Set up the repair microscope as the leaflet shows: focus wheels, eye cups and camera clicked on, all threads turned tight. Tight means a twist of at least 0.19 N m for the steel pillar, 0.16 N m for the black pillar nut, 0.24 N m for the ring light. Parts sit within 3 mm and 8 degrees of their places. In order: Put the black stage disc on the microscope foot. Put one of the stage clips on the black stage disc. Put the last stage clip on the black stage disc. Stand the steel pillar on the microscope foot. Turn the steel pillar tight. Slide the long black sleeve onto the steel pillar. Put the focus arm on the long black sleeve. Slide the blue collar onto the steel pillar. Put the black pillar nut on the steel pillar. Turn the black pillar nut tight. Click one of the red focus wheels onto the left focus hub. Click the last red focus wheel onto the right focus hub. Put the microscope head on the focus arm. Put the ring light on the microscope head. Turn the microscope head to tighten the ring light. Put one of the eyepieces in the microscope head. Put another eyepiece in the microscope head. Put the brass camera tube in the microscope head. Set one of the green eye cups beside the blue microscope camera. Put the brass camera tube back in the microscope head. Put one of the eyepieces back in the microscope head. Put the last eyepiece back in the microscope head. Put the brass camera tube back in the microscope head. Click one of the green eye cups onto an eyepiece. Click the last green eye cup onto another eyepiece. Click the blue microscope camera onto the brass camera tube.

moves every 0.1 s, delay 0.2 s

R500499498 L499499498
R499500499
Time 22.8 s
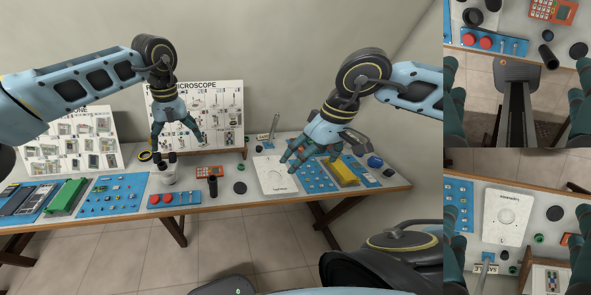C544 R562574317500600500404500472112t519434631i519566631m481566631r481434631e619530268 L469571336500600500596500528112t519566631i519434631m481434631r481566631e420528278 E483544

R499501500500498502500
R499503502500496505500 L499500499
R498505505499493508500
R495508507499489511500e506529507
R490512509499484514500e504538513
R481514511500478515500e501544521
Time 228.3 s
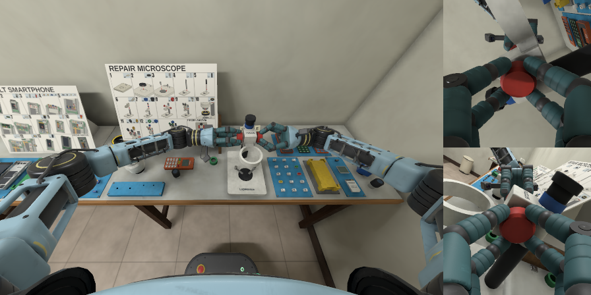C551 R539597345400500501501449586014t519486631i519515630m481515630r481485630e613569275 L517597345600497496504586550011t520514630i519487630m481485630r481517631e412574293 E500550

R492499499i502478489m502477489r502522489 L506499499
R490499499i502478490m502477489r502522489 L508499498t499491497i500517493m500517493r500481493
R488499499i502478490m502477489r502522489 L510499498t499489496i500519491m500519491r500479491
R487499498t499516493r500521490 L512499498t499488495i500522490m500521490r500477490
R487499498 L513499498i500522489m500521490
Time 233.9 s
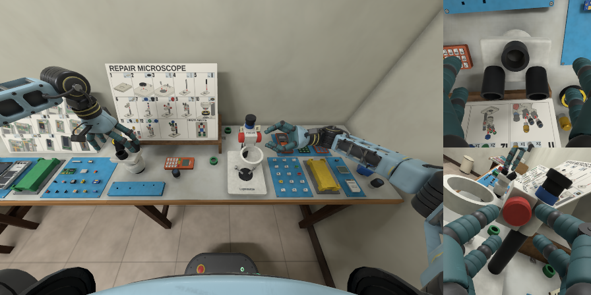C550 R547597345400500501501449586035t519475631i519525631m481525631r481475631e614569274 L410597338500600500400500508110t518563631i519437631m481437631r481563631e382537266 E500550

L501503499
L501508499
L501517499
L501525500
L501529500
L501528499
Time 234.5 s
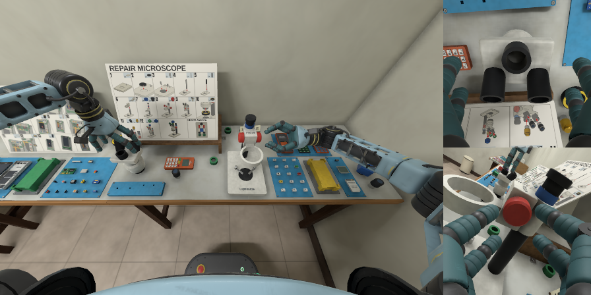C550 R547597345400500501501449586035t519475631i519525631m481525631r481475631e614569274 L411600338500600500400500508110t518563631i519437631m481437631r481563631e382537267 E500550

L500521499
L500514499
hold
hold
hold
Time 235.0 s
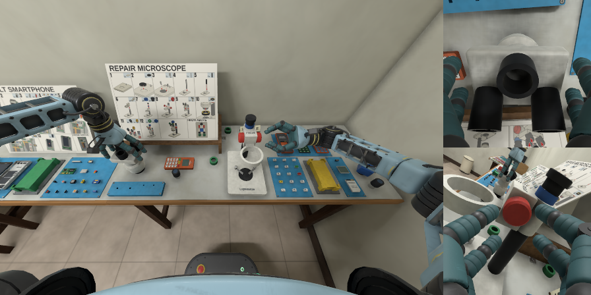C551 R547597345400500501501449586035t519475631i519525631m481525631r481475631e614569274 L411610338500600500400500508110t518563631i519437631m481437631r481563631e383540269 E500550

hold
Lt500488500i500512500m500513500r500488500
hold
Lt500489500i500511500m500512500r500489500
Lt500499500i500499500m500501500r500501500
Lt500482501i500527501m500528501r500474501
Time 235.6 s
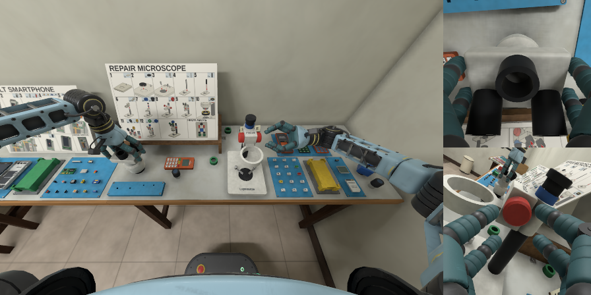C550 R547597345400500501501449586035t519475631i519525631m481525631r481475631e614569274 L411611338500600500400500508094t518555631i519445632m481445631r481555631e383540269 E500550

L501499499t500464498i500554492m500555492r500446492
Lt500451491i500571477m500571477r500430477
Li500570478
R500497498502500498500 Lr500431477
R500493498506499493500 Li500570477
R500487496511499486500
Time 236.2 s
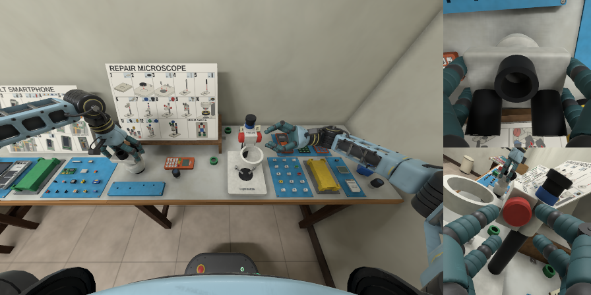C550 R547597345400500501501449586035t519475631i519525631m481525631r481475631e614569274 L411611338500600500400500508089t518552631i519447632m481447631r481552632e383540269 E500550

R499483493517497478500
R499481489522495473500
R499482487525493469500
R499484486525491468500 L500493499
R498486486524488467500 L500483499
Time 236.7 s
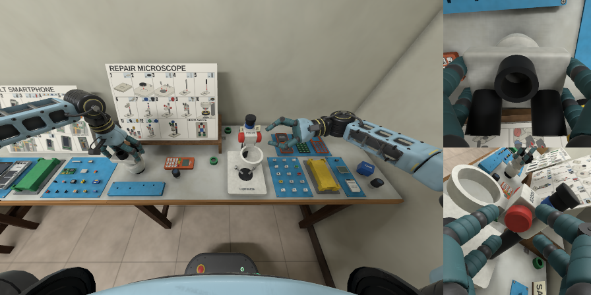C550 R547592342404528500480434572034t519475631i519525631m481525631r481475631e618561271 L411611338500600500400500508089t518552631i519447632m481447631r481552632e383540269 E500550

R498487485522485467500 L501467499500502500500
R498488484521483467500 L502451498500505500500
R498489484519481467500e493477511 L509441493501514500500
R498491484517479467500 L518445486501527500500
R497492483515478467500 L526455481500538500500e500488495
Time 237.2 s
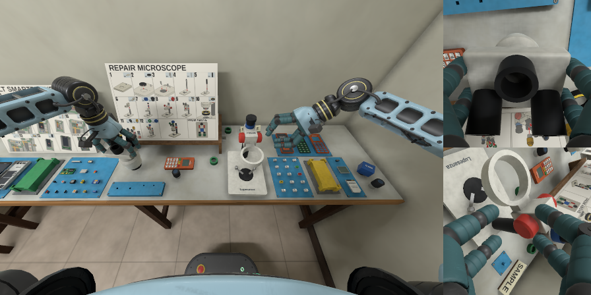C551 R546587336430571500434435539034t519475631i519525631m481525631r481475631e621550267 L411600338500600500401500512088t518552631i519447632m481447631r481552632e383539267 E500550

R497492483513476467500 L529467479500544500500e501490497
R497492482510476468500 L529474478500546500500e501492498
R497493481507476468500 L529479478500546500500e501495499
R497494480504478472500 L528482479500546500500e501495500
R497495482502482478500 L527485480500546500500e502494501
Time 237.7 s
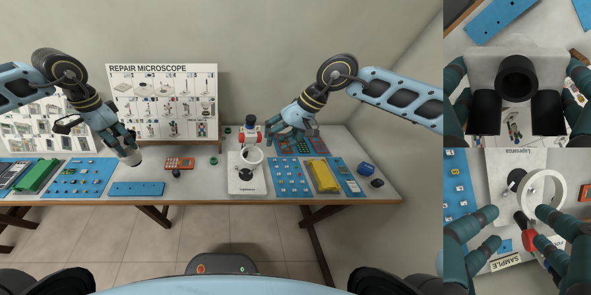C551 R545585329473596500404473499034t519475631i519525631m481525631r481475631e616541275 L422585330500600500424500565088t518552631i519447632m481447631r481552632e382535264 E500550

R499496487501488486500 L526485480500546500500
R500498492 L526486480500546500500
R501499496500498497500 L527486480500545500500
L527486480500545500500
L527486480500545500500
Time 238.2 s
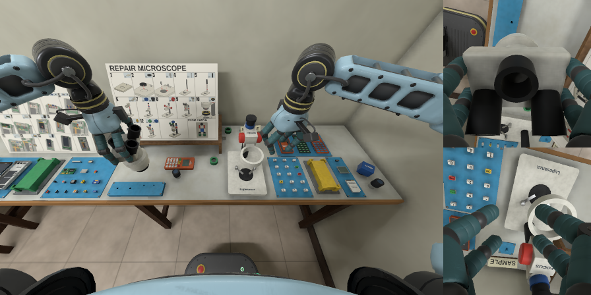C551 R545583323500600500402500478034t519475631i519525631m481525631r481475631e609535281 L433580322500600501486499599089t518552631i519447632m481447631r481552632e383533264 E500550

L527486479500545500500e505491505
L528486478500545500500e507490507
L529485478500545500500e507489507
L531484477500545500500e509489509
L533483475500544500500e511487511
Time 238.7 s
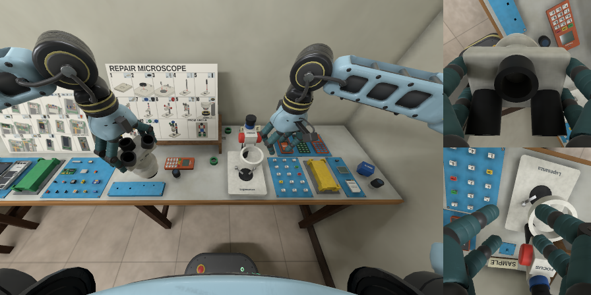C551 R545583323500600500402500478034t519475631i519525631m481525631r481475631e609534282 L445575313499600501553499585089t518552631i519447632m481447631r481552632e384530266 E500550

L532484475499538500500e512487512
L528486478499530500500e512487511
L521489484500520500500
L512492491500510500500
hold
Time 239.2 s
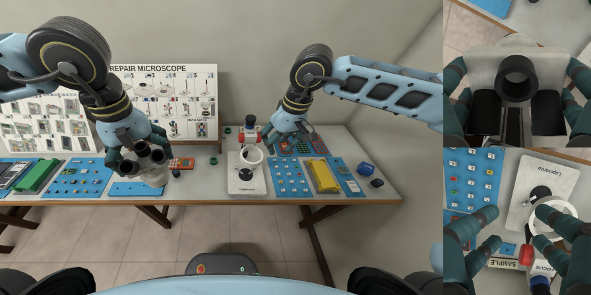C551 R545583323500600500402500478034t519475631i519525631m481525631r481475631e608534282 L458570303499600501591500541088t518552631i519447632m481447631r481552632e388525271 E500550

L501496498
hold
hold
hold
hold
R501500498
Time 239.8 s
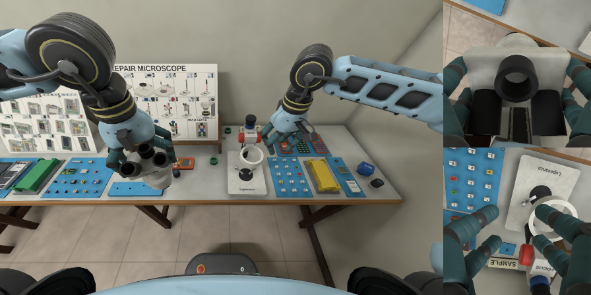C551 R545583323500600500402500478034t519475631i519525631m481525631r481475631e609534282 L460569302499600501593500536088t518552631i519447632m481447631r481552632e390524272 E500550

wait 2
R501499498 B501500496
B505501483
B511502466
L502497500 B515502451
B519502441
B520502435
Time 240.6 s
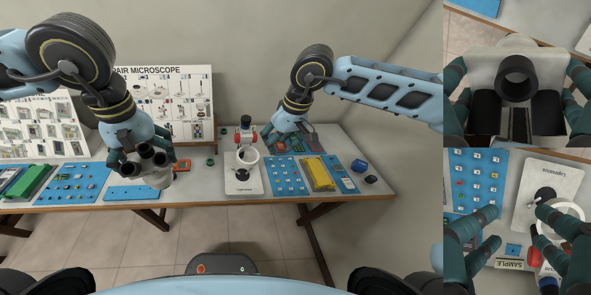C550 R545583324500600500402500478034t519475631i519525631m481525631r481475631e609535283 L460569302500600501593500536088t518552631i519447632m481447631r481552632e390524273 E500550

B520502434
B518501440
B516501451
B511501466
B505501483
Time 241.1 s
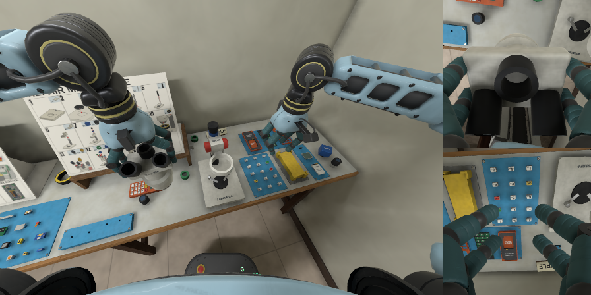C551 R545583323500600500402500478034t519475631i519525631m481525631r481475631e609534281 L460569301499600501593500536088t518552631i519447632m481447631r481552632e390524271 E500550

hold
hold
hold
hold
hold
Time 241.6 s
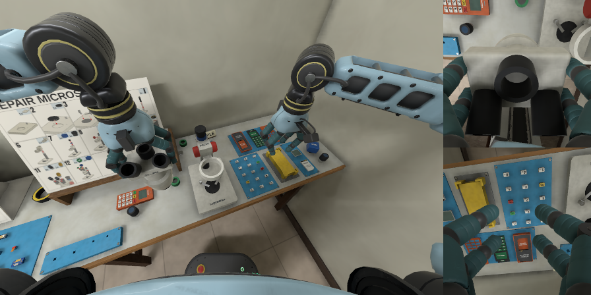C551 R545583323500600500402500478034t519475631i519525631m481525631r481475631e609534281 L460569301499600501593500536088t518552631i519447632m481447631r481552632e390524272 E500550

hold
hold
Lt500452492r500432478
hold
hold
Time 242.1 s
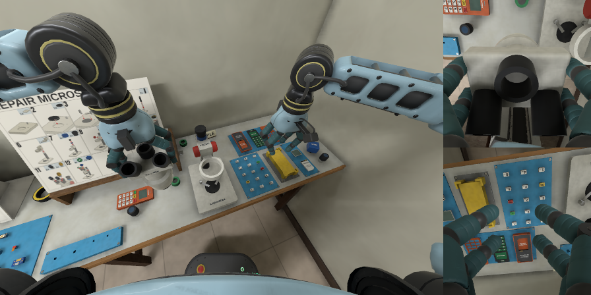C551 R545583323500600500402500478034t519475631i519525631m481525631r481475631e609534281 L460569302499600501593500536088t518552631i519447632m481447631r481552632e390524272 E500550

L509494503
L520491507
L536486514
L550483520
L560482524
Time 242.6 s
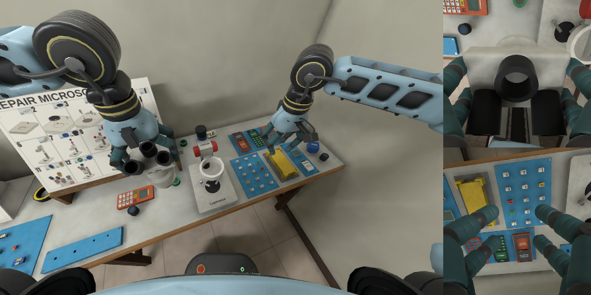C551 R545583323500600500402500478034t519475631i519525631m481525631r481475631e609534281 L462569303499600501593500536088t518552631i519447632m481447631r481552632e393522274 E500550

L563486526e559482532
L558500524e555490528
L548515520e545499523
L530524512e527506517
L513524505e512508510
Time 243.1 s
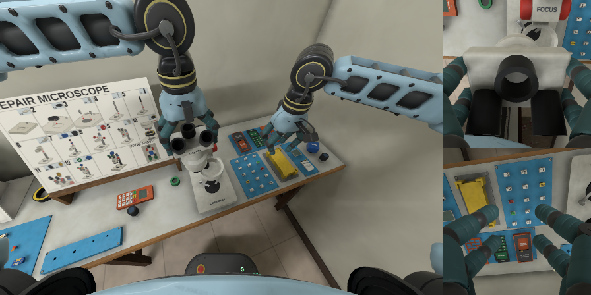C551 R545583323500600500402500478034t519475631i519525631m481525631r481475631e608534281 L486564313499600500593501536088t518552631i519447632m481447631r481552632e415514288 E500550

L502516500e502506504
Le499503501
hold
hold
hold
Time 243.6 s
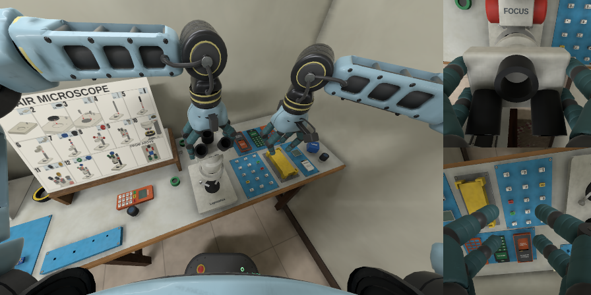C551 R545583323500600500402500478034t519475631i519525631m481525631r481475631e609534281 L494574317499600501593500536088t518552631i519447632m481447631r481552632e422517292 E500550

hold
hold
L498496498
hold
L498496498
hold
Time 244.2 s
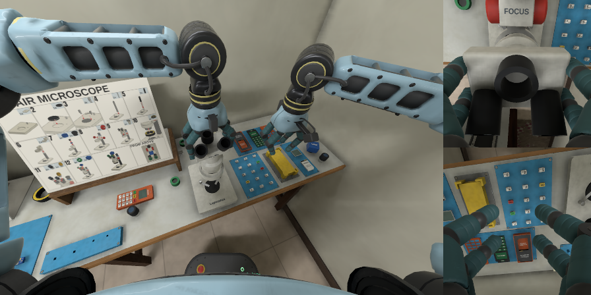C551 R545583323500600500402500478034t519475631i519525631m481525631r481475631e608534281 L494574317499600501593500536088t518552631i519447632m481447631r481552632e422517292 E500550

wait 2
L499498498500501500500
L499501498
L499504498
L500506498499501500500
L500505498
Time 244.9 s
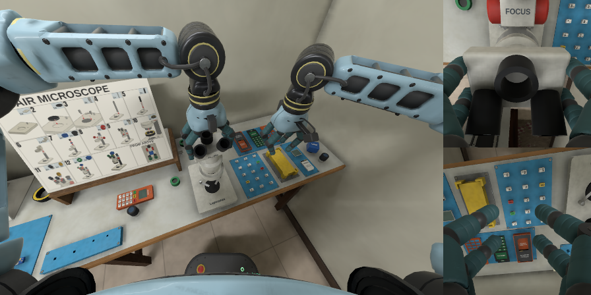C551 R545583323500600500402500478034t519475631i519525631m481525631r481475631e608534281 L494574316499600501594500535088t518552631i519447632m481447631r481552632e421517292 E500550

L500503498
hold
hold
hold
L499498498
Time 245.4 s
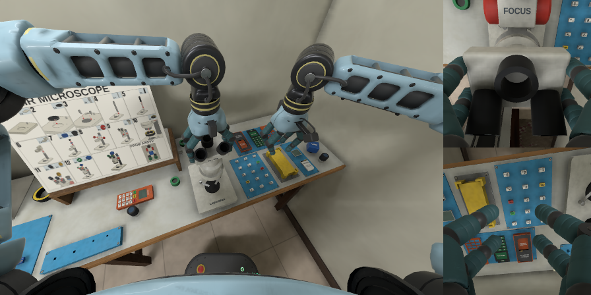C551 R545583323500600500402500478034t519475631i519525631m481525631r481475631e608534281 L494578316499600500594501534088t518552631i519447632m481447631r481552632e421518293 E500550

L498500498501501500500
L498504498
L497507498500502500500
L498508498500502500500
L498508498500502500500
L498505498
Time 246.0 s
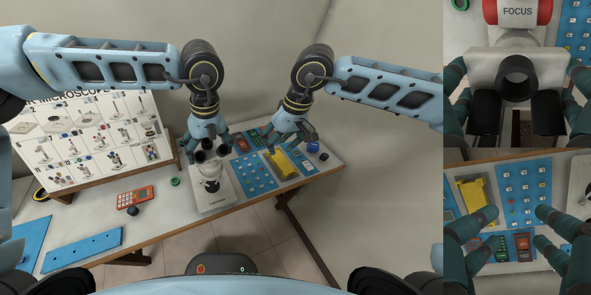C551 R545583323500600500402500478034t519475631i519525631m481525631r481475631e608534281 L493580316499600501594501533088t518552631i519447632m481447631r481552632e421519293 E500550

L499502498
hold
hold
hold
L499500499t500462496i500556489m500556489r500446489
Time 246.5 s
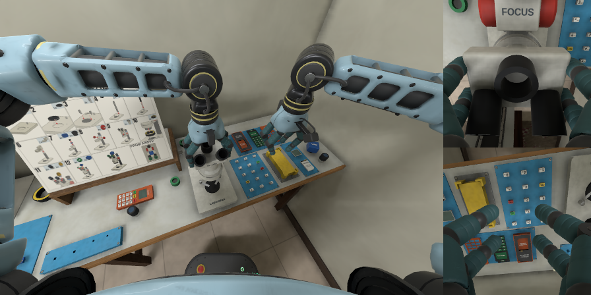C551 R545583323500600500402500478034t519475631i519525631m481525631r481475631e608534281 L493583316499600501595501532088t518552631i519447632m481447631r481552632e420521294 E500550

Lt500487501i500520501m500520501r500481501
Lt500501500i500499500m500499500r500501500
Lt500503500i500497500m500497500r500503500
Lt500504500i500496500m500496500r500504500
Lt500510500i500491500m500492500r500509500
Lt500508500i500493500m500494500
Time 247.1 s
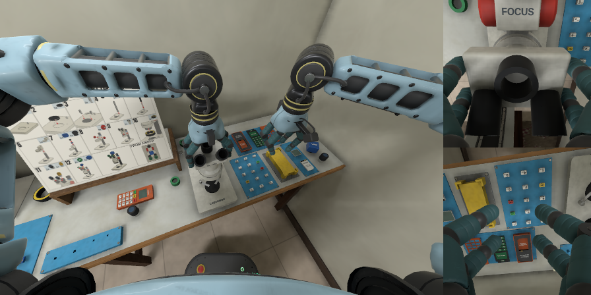C550 R545583323500600500402500478034t519475631i519525631m481525631r481475631e608534282 L493583316499600501595501532094t518554631i519444631m481444631r481555631e420521294 E500550

Lt500504500i500497500m500497500r500504500
hold
hold
L499498499
L499488499t500499500
L496477499500498500500
